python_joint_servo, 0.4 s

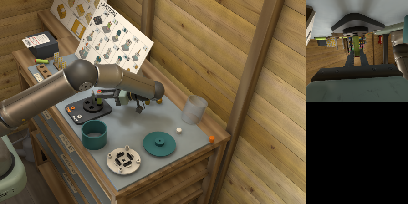R joints 21 55 19 76 30 110 39, 509 47 102, -68 68 -28, -71 -71 0, 17. Torso joints 516. Camera -62 -975 1100, 48 58 -66, 81 -58 8
arm.servo_j([0.363, 0.956, 0.329, 1.328, 0.516, 1.921, 0.673])
arm.gripper.move(0.017)
torso.move(0.516)

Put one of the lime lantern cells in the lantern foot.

arm.servo_j([0.363, 0.962, 0.328, 1.327, 0.514, 1.918, 0.670])
arm.gripper.move(0.010)
